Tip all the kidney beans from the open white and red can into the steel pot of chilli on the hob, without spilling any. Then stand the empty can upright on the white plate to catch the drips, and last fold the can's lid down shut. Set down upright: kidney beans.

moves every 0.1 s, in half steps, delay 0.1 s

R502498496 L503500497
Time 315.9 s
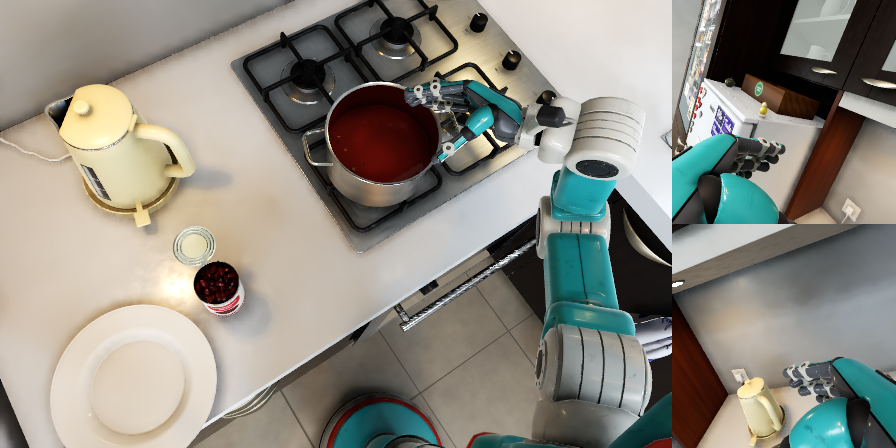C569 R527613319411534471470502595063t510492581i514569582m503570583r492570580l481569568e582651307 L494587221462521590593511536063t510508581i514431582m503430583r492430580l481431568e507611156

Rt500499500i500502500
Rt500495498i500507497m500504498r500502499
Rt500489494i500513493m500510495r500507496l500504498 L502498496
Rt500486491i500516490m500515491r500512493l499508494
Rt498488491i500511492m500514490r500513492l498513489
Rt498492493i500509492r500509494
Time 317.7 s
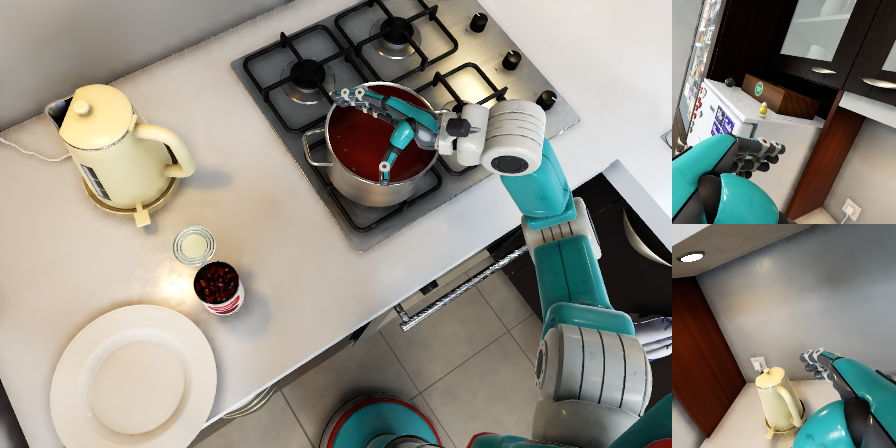C569 R508626320416534457455502589063t510475570i514588570m503587571r492588568l480583554e579654306 L494587221462521590593511536063t510508581i514431582m503430583r492430580l481431568e507611156

R414566502502478501500
R424568499502482501500
R443564497502484501500
R461558494501488503500
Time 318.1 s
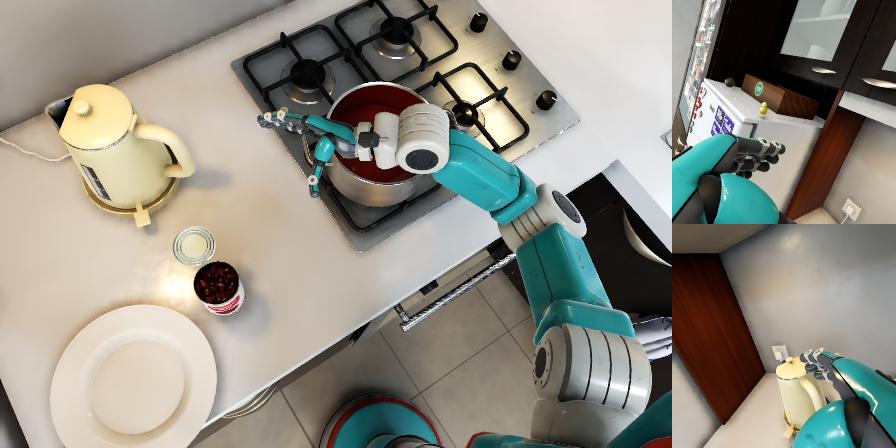C569 R489640321424534445442501581063t510475570i514588570m503587571r492588568l480583554e572652308 L494587221462521590593511536063t510508581i514431582m503430583r492430580l481431568e507611156

R478546490499492502500
R489534491500496500500
R499518493
hold
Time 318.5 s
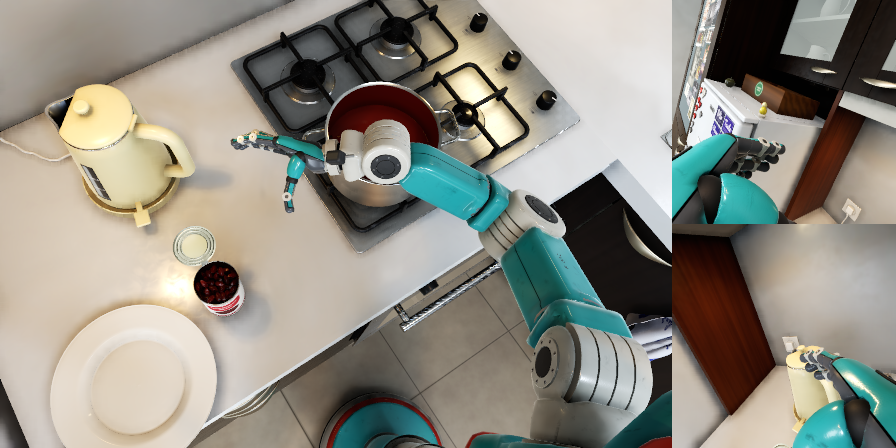C569 R483651320427534440436500577063t510475570i514588570m503587571r492588568l480583554e568655307 L494587221462521590593512536063t510508581i514431582m503430583r492430580l481431568e507611156

hold
hold
R502498496
hold
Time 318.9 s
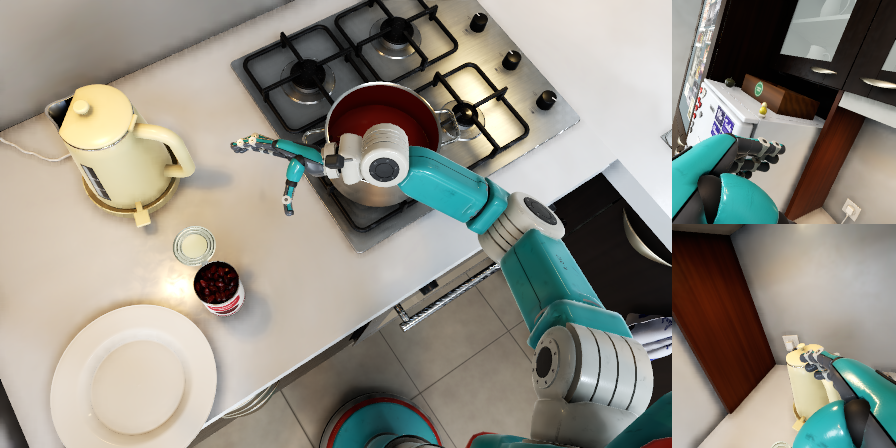C569 R483652319427534440436500577063t510475570i514588570m503587571r492588568l480583554e568655306 L494587221462521590593512536063t510508581i514431582m503430583r492430580l481431568e507611156

R503504497 L503506497
R503514497e496514500 L503514497e492524508
R503524497e494528499 L502524495e488538512
R501532498e494540499 L502534496e488546512
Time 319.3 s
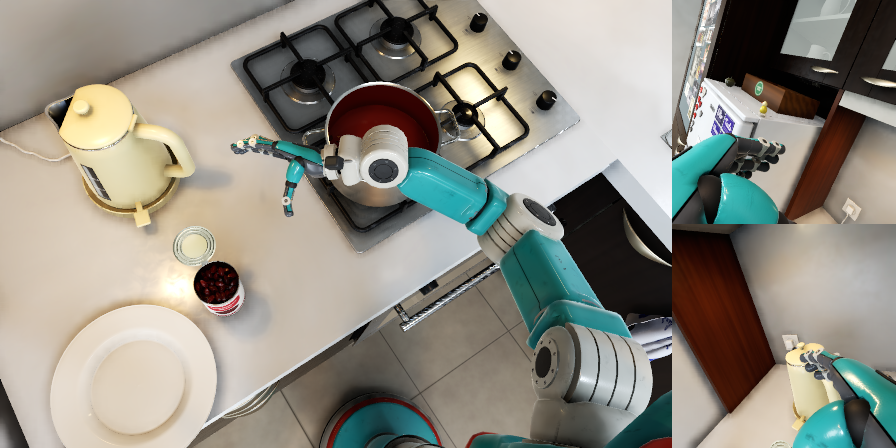C569 R483653319427534440437500577063t510475570i514588570m503587571r492588568l480583554e568656306 L494588221462521590593512536063t510508581i514431582m503430583r492430580l481431568e507613157

R501542498e495546498 L503542497e489552510
R503550497e495552496 L503552497e490558509
R503550497e495552496 L502552496e490558507
R503546497e495548498 L502546496e492552508
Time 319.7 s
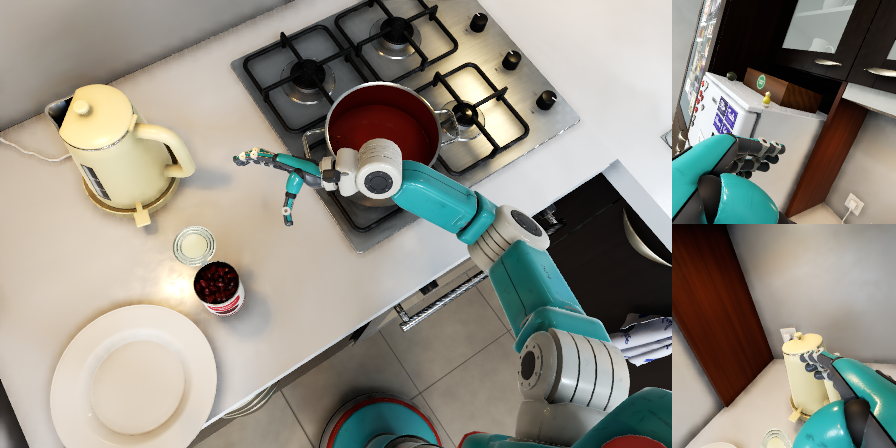C569 R482663320427534440437500577063t510475570i514588570m503587571r492588568l480583554e567666306 L494597221463521590593512536063t510508581i514431582m503430583r492430580l481431568e505623159

R503542497e495544498 L503542497e492548508
R502538496e496540500 L503538497e495544507
R502538496e496542500 L503540497e495546507
R503540497e496546500 L503542497e495548507
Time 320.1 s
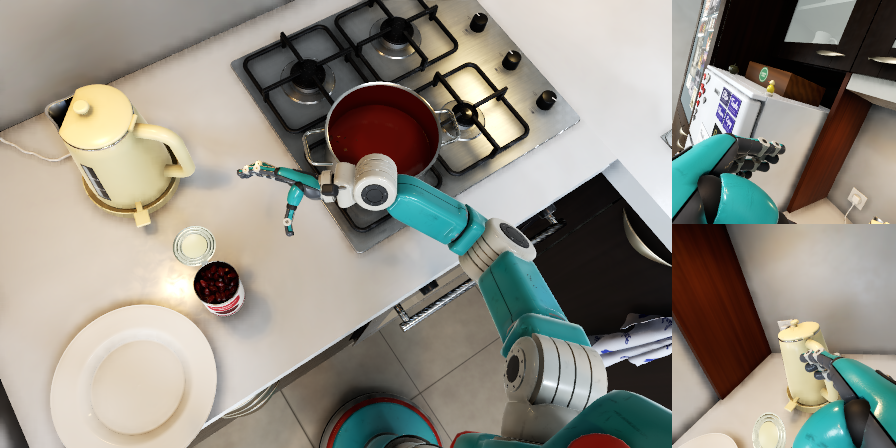C569 R482672319427534440437500577063t510475570i514588570m503587571r492588568l480583554e567676305 L494607221463521590593512536063t510508581i514431582m503430583r492430580l481431568e503634160

R503542497e496548498 L502544496e493550506
R503544497e495546498 L502544496e493550506
R502540496e496542498 L503540497e493546506
R502536496e496540500 L503536497e495542507
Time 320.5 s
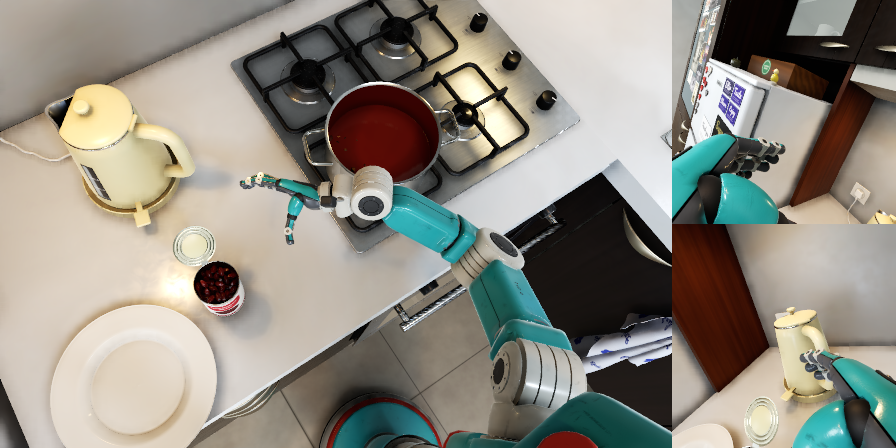C569 R483682320427534440437500577063t510475570i514588570m503587571r492588568l480583554e567686305 L494617221463521590593511536063t510508581i514431582m503430583r492430580l481431568e502644162

R503538497e496542500 L503538497e496544505
R503540497e496544500 L502542496e493546506
R502540496e496544500 L502542496e493548506
R502540496e494544499 L502542496e493546506
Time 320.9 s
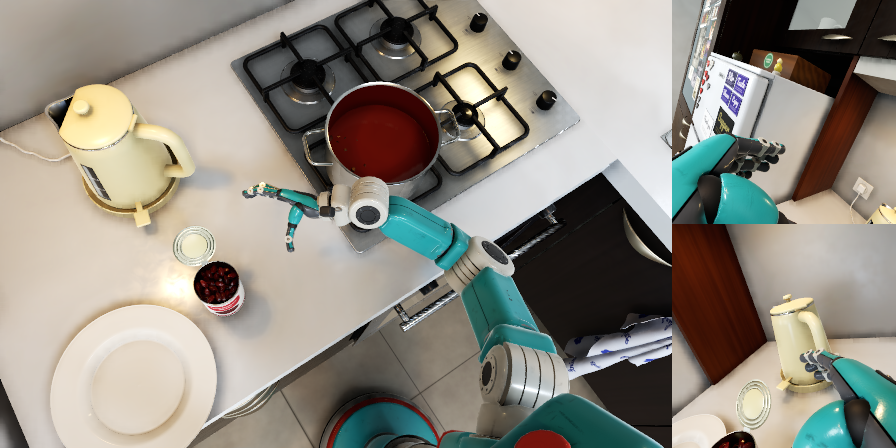C569 R483690319427534440437500577063t510475570i514588570m503587571r492588568l480583554e566695305 L494625221463521590593512536063t510508581i514431582m503430583r492430580l481431568e501653163

R503538497e494544499 L503538497e495544507
R503538497e496544500 L503538497e494544508
R503542497e496546500 L503542497e492548509
R502540496e494546499 L503542497e492548509
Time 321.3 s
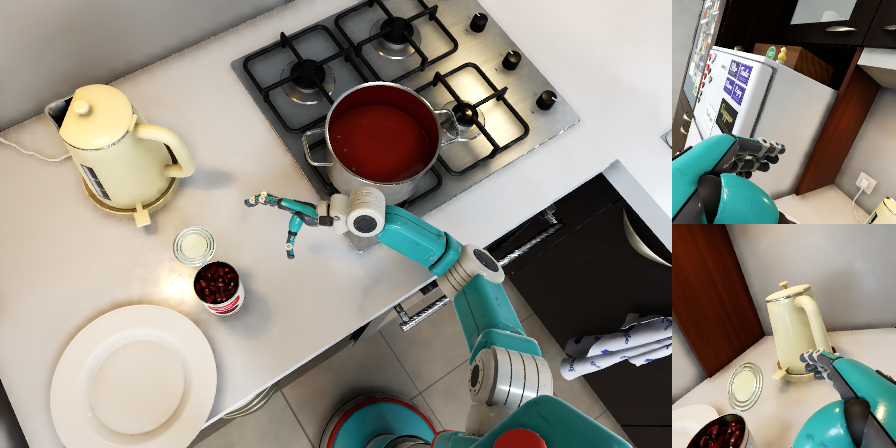C569 R483699319427534440437500577063t510475570i514588570m503587571r492588568l480583554e566704305 L494634221462521590593512536063t510508581i514431582m503430583r492430580l481431568e500662164

R502532496e493542501 L503534497e493542512
R503522497e495534502 L503524497e493532512
R503512497e495520502 L503512497e494522508
Re496508500 Le498510505
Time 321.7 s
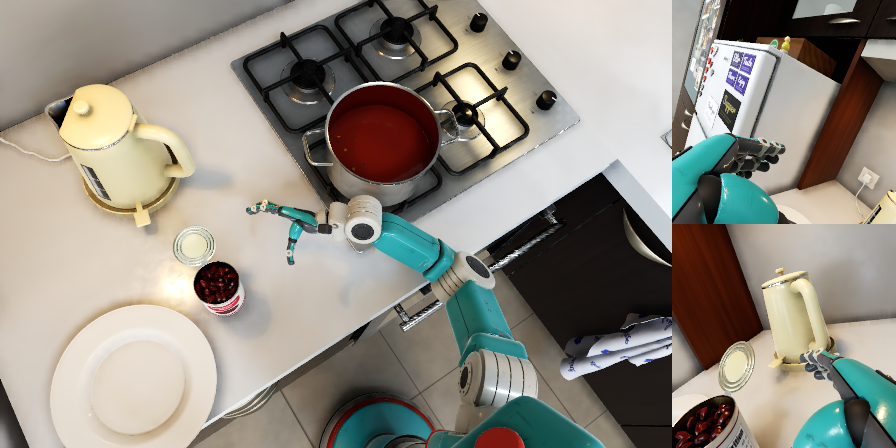C569 R483707319427534440437500577063t510475570i514588570m503587571r492588568l480583554e566713305 L494641221463521590593511536063t510508581i514431582m503430583r492430580l481431568e498670167

hold
hold
hold
R494512493497498503500
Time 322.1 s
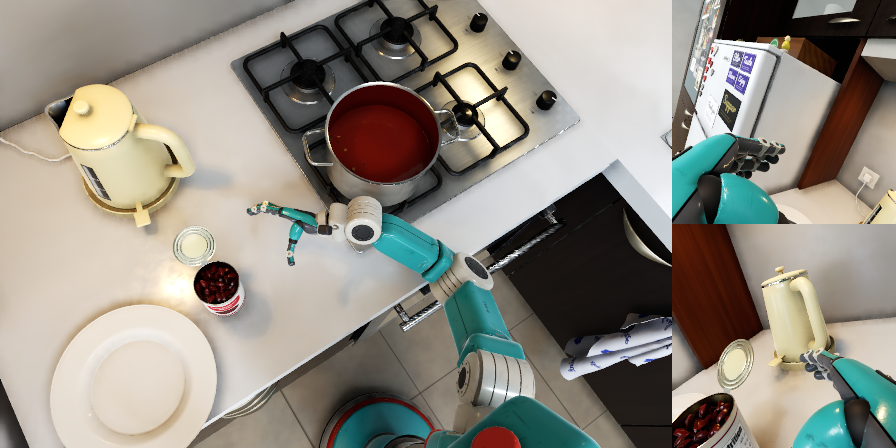C569 R483707319427534440437500577063t510475570i514588570m503587571r492588568l480583554e566714305 L494642221462521590593512536063t510508581i514431582m503430583r492430580l481431568e498671167

R487526485494494508500
R477536477491492511500
R471542472488490512500
R464544467485488515500
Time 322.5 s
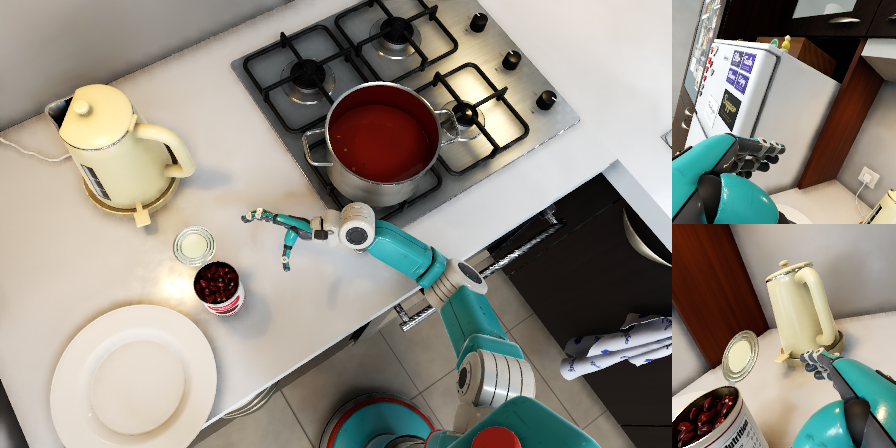C569 R479713316428526435433500574063t510475570i514588570m503587571r492588568l480583554e561719300 L494642221462521590593512536063t510508581i514431582m503430583r492430580l481431568e498671167

R460544461484488517500
R460538456487490514500
R461530455491492511500
R467520461494496508500
